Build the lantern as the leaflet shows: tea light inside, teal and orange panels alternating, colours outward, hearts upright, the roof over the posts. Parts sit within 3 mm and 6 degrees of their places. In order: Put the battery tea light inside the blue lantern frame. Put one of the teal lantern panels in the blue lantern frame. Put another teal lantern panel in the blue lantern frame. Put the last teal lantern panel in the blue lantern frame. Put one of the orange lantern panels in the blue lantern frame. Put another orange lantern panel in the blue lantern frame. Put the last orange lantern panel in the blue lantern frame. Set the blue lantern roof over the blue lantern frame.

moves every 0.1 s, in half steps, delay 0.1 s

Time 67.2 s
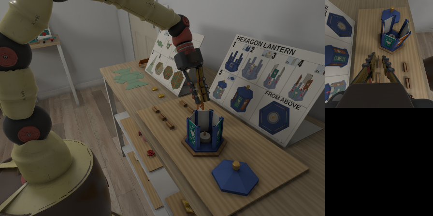C532 R528598420523584450410499457019e430494406

hold
hold
hold
hold
hold
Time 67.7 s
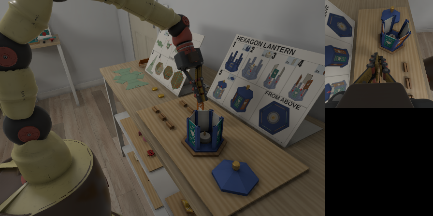C532 R528598420523584450410499457001e430494406

R497498497500498500500
R497496497
R497482497
R499464496
R499438498501492502500
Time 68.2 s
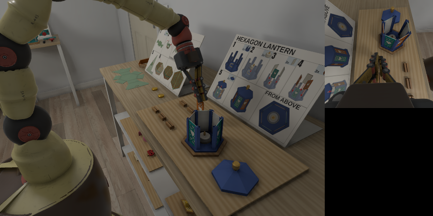C532 R528596420524584451410500456001e430494405

R497420499500482500500
R498398494500470500500
R499386485500460500500
R499394456500450500500
R496418423500440500500
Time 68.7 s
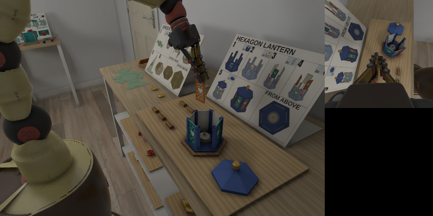C532 R528574418534584458423499437001e419487399

R494454394502438499500
R491480380502440499500
R491498380500446500500
R494500388497450499500
R493502396497452499500
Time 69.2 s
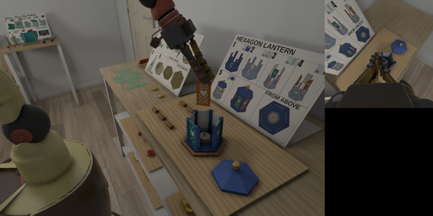C532 R527566392550584481463501407001e395481383

R491506403498456501500
R494512428498468501500
R497520461497482499500
R498520488
R497510499
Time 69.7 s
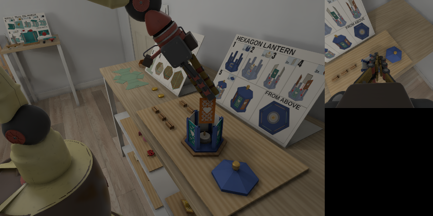C532 R526570375554584496491501400001e389481381

hold
hold
R497498499
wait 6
R496496501
hold
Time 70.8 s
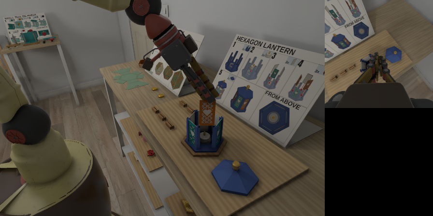C532 R526571375554584495491500400001e389481381

hold
R497498499
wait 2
R498500501
R498504501498500501500
R499510498e511496500
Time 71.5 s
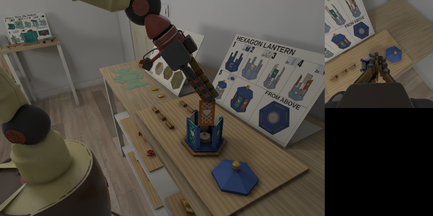C532 R526571375554584495491500400001e389481381

R499518498e513496500
R497528499e513498500
R497540499e515504501
R497550499e522506501
R497560499e527506499
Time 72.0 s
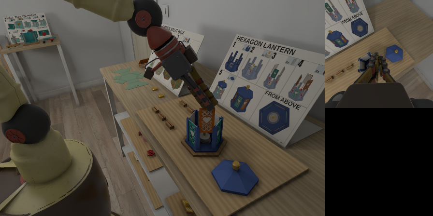C532 R526579375554584495491500400001e391481381

R497562499e530506500
R498554501e527506499
R497540499e522506501
R497526499e517504500
R497512499e511502500
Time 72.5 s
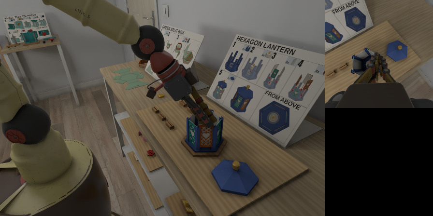C532 R526593375554584495491500400001e398482381

R498508501e509502501
Re506502500
hold
hold
R497498499500500500510
R497498499500500500508
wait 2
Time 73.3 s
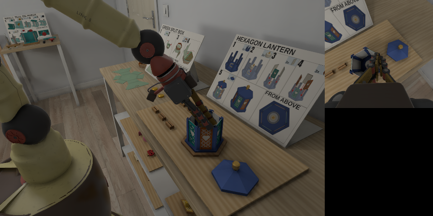C532 R526594375554584495491500400001e399483381

hold
hold
R499492498
R497482499
R501468496500500500531
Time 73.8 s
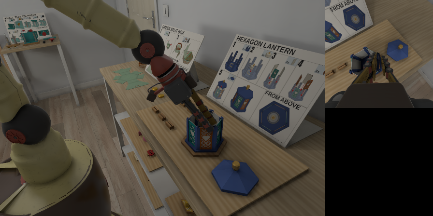C532 R526594375554584495491500400014e399483381

R508452480500502500500
R521450458500504500500
R538470427500506500500
R548496409500506500500
R551518404500508500500
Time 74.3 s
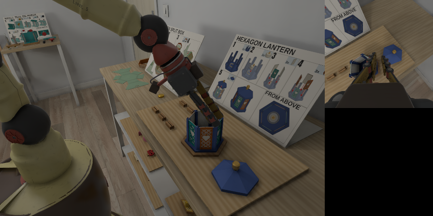C532 R530585367554584493489500401019e399482380

R544530414500508500500
R529550439
R516558462
R503552484
R499530496
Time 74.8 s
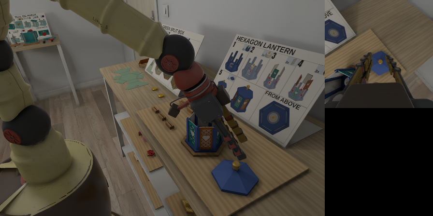C532 R540596349552585492484500401045e415485375

R496514501
R498502501
hold
R498498501
hold
